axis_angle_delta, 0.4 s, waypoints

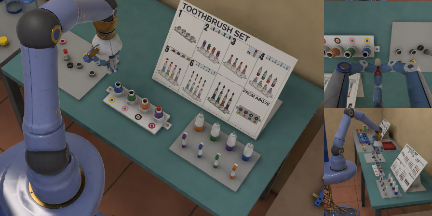R 453 128 977, 0 1 -100, 50 87 1, 9, tips 0 -12 131, 11 6 132, -11 6 131. Base. Camera -285 -560 2186, 48 31 -82, 58 -81 4

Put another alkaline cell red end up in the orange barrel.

position: -0.7 -14.8 -0.6; rotation: -0.88 0.45 -0.12 0.5; gripper: 0.0; thumb: 0.0 0.7 -0.5; index: -1.1 -0.6 -0.8; middle: 1.1 -0.6 -0.8
base: 0.0 0.0 0.0
